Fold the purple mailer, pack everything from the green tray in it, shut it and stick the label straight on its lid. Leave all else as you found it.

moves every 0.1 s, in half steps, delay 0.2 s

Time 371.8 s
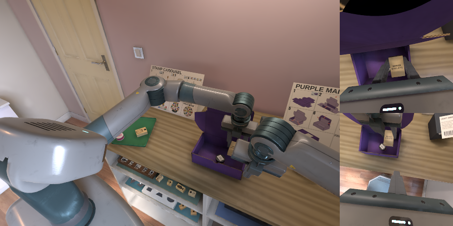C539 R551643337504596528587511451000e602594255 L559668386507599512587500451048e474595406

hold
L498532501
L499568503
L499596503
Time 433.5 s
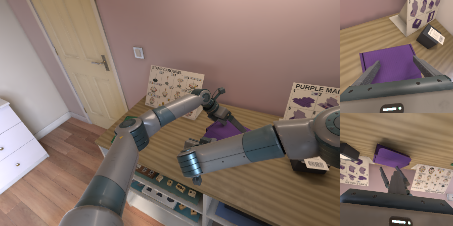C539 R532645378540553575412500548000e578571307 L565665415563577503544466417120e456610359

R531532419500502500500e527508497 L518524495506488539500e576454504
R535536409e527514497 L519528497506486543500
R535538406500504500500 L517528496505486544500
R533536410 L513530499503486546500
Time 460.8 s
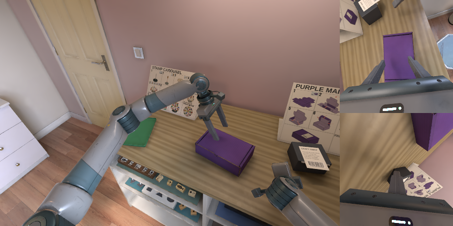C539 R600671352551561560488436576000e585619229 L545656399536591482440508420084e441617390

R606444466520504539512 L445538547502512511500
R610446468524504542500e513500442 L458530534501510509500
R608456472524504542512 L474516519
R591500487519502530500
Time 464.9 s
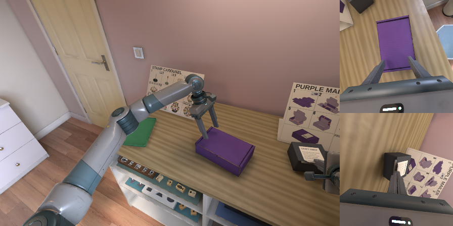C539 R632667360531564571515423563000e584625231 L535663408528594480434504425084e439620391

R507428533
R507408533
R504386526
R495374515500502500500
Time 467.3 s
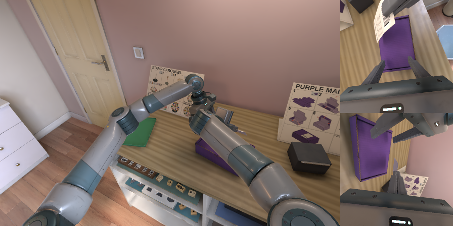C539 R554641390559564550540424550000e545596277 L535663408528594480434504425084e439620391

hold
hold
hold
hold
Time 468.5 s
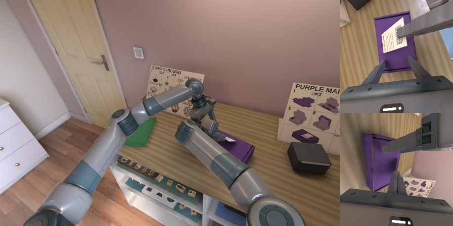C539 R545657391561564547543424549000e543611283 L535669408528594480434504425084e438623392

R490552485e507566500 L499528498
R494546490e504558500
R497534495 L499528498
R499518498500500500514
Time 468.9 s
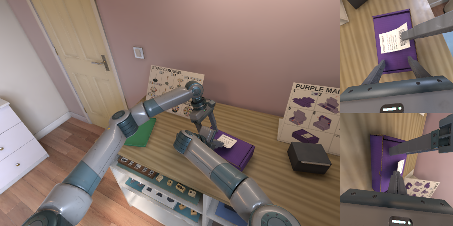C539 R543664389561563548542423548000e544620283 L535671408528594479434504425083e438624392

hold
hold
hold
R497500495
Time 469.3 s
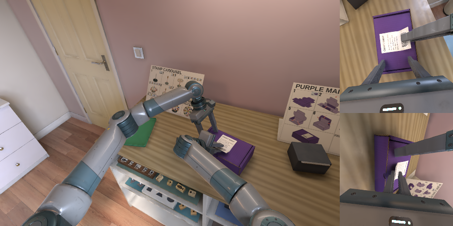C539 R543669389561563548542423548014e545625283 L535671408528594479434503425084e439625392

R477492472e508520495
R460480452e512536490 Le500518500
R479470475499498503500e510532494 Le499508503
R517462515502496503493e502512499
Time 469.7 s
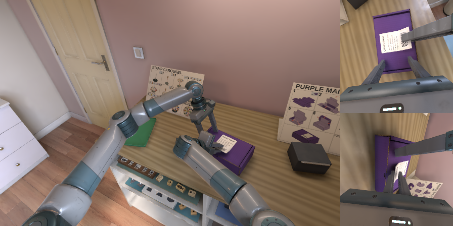C539 R542669388561563548542423548014e545625283 L535671408528594479434503425084e439625392

R553472557503492505500e497502502
R571488578507490507492e497498502
R579500587508488509500e492508505
R580506589510486508500e488508510
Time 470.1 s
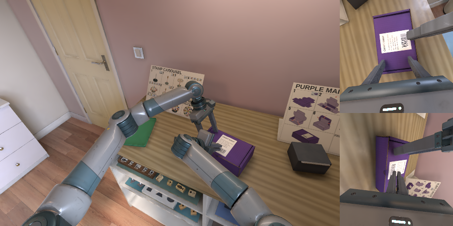C539 R542664387559564549543424548004e546629282 L535671408528594479434503425084e439624392

R572518580507488507500
R561532566507490503500
R541534542
R522532524
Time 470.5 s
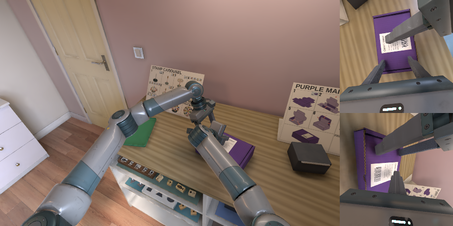C539 R553665401553565555543424549000e544629284 L535671408528594479434503425084e438624392

R508520509503498501500
R504512502
hold
hold
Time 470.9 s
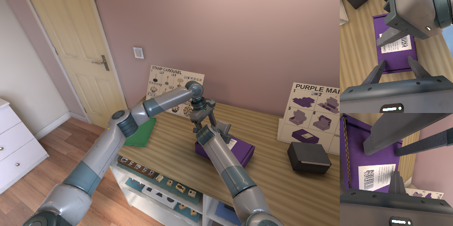C539 R558670406551564557542423548000e542632285 L535671408528594479434503425084e439624392

hold
R500508496
R494508490
R475510468
R453510445
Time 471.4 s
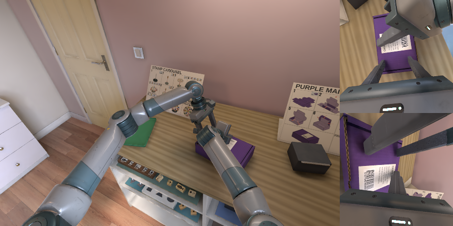C539 R558670406551564558542423548000e543633285 L535671408528594479434503425084e439624392

R435512428 L500528500503498501500
R425512420
R421514417
R423512421
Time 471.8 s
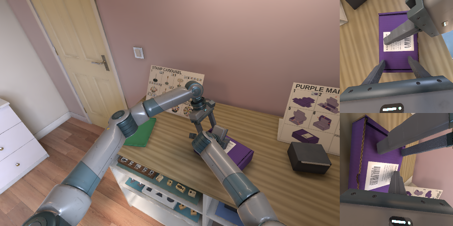C539 R552670399552563558542422547000e547634281 L535671407528594479433503426084e439624392

R440510436
R458502456e511498491
R470476464e508478495
R471444466497500502510 L503524505
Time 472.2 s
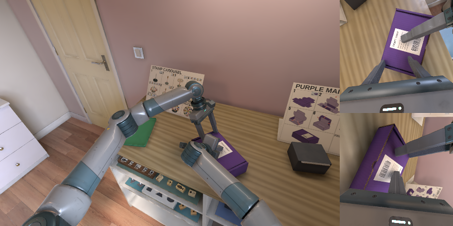C539 R542670388552563559541422547000e552636277 L535671407528594478432503426084e439624392

R466416462498500501507 L500494504
R462406455498500501514 L496460505
R457406451 L485428510
R458406449500502500528 L475398513
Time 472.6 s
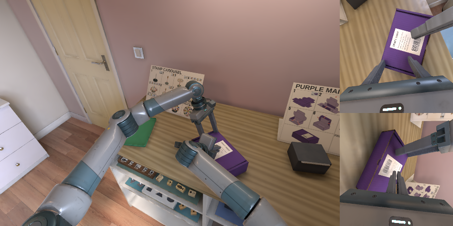C539 R538664383551564558542423548004e553631276 L535671408528594478433503426084e439624391

R466428458 L463388516
R478458473 L462394519
L472426516
L487458509
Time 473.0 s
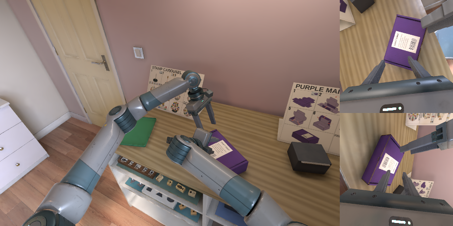C539 R532649376551564558542423548044e554624276 L531657411528594480434504425084e437618392

hold
hold
R500498496
hold
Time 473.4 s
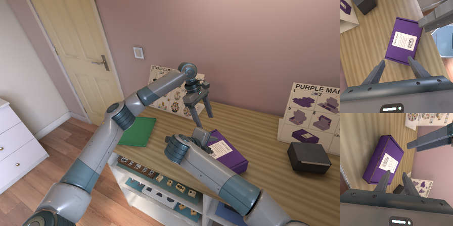C539 R531648376551564557543423548044e553623276 L529650413528594480434504425084e437614391

hold
hold
R502500496
hold
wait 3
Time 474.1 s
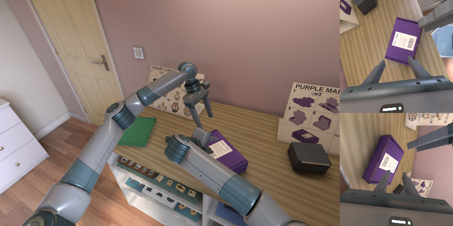C539 R531648376551564557543423548044e553623276 L529650413528594480434504425084e437613391

R522524524 L504514483500512500500
R545548552500500500480e494528506 L509532473500526500504
R565570575e489536512 L514546463500536500500
R571580581500500500482 L516552461500542500503e532524491
R556586566 L514554458500542500500e535526492
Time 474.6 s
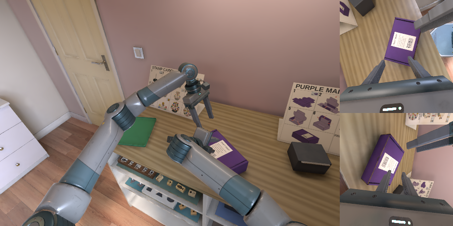C539 R533650377551564557543423548038e553624276 L529651412528594479432504427084e437615391

R540584544502498499495 L514554458500542500504e534522490
R521562522 L513562461500538500500e534534490
L513568468500532500500e530536491
L509564477
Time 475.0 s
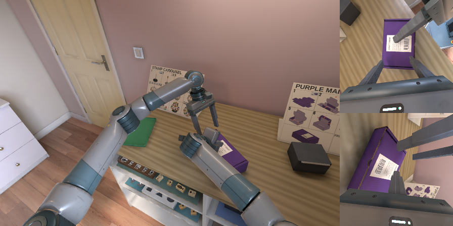C539 R543664390551565557543424549000e551630278 L532661406522594473416504446095e441618390

L506552487502512499500
R499500498 L500542493
L498536497
R499506498 L498532497
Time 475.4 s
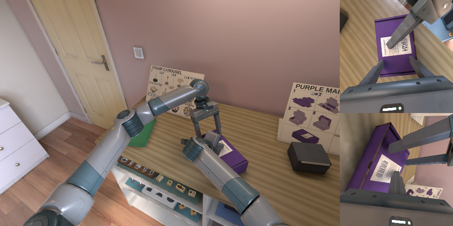C539 R544669391551564557542423548000e551633278 L534671402518594470409504458095e444623390

R499516498 L499532498500500500503
R500518500 L500532500500498500503
hold
hold
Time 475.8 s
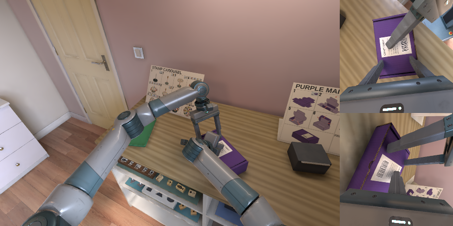C539 R544670391551564557542423548000e551634278 L534671402517594470409504459097e445624389

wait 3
R497506499
R492506498
R476506489
R457506480
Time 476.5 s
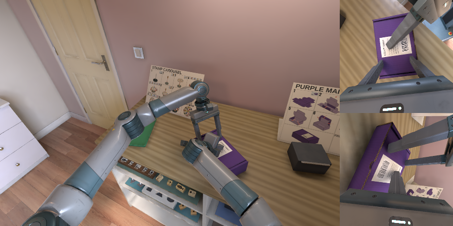C539 R544670391551563558542423548000e551635278 L534671402517594470409503459097e446624389

R438506473498500504500
R431506470 L502532499502498499500
R431506470
R435504473
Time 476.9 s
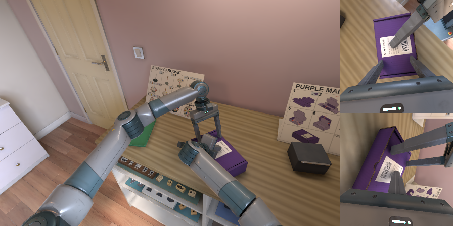C539 R541670389552563558541422547000e550635279 L534671401517594470409503459097e445624389

R450502477
R469494484
R482466487
R493434485498500501510 L503526501
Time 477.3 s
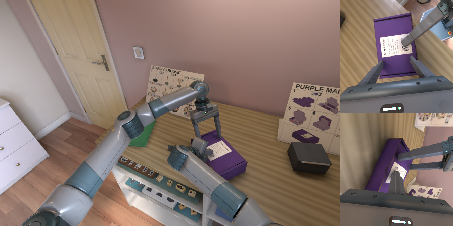C539 R530670385551564558542423548000e548636280 L533671401517594470409503460097e445624389

R500410474500500500507 L501498502
R508402464500500500524 L498464504
R513402456 L491430513
R513404454500500500525 L485398521
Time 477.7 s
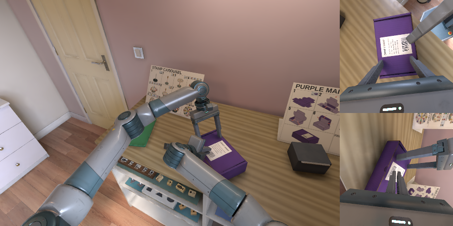C539 R528663382551564557542423548004e548632280 L534671402517594470409503459097e446624389

R507426460 L477382527
R504454473 L474392531e519434485
L482422523
hold
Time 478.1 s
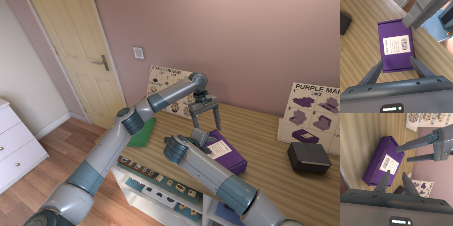C539 R530649376551564557542423548044e552624277 L532660405518594470409504458097e445618389

hold
hold
hold
hold
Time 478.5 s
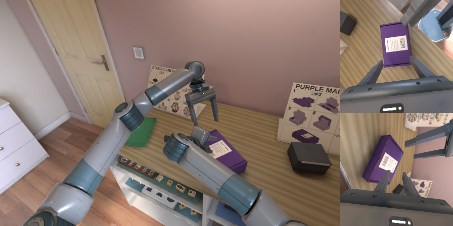C539 R530647375551564557543424548044e553623277 L530651408518594470409504458097e447611388

hold
L499498498
hold
hold
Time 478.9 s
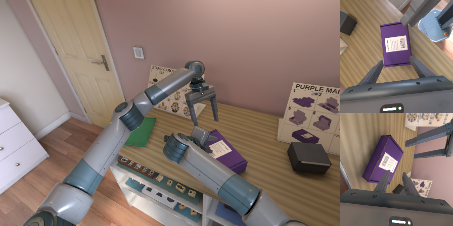C539 R530647375551564557543424548044e553623277 L530650408518594470409504458097e447611388

hold
hold
hold
hold
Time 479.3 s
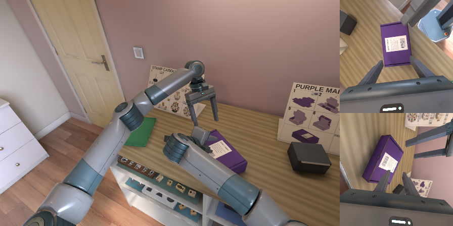C539 R530647375551564557543424548044e553623277 L530650408518594470409504458097e447611388

hold
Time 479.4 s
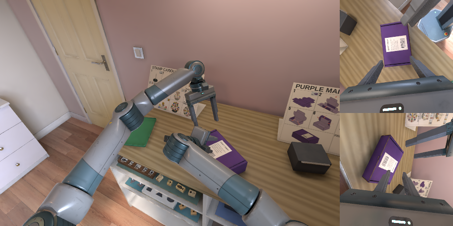C539 R530647375551564557543424548044e553623277 L530650408518594470409504458097e447611388

hold
hold
hold
hold
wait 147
done
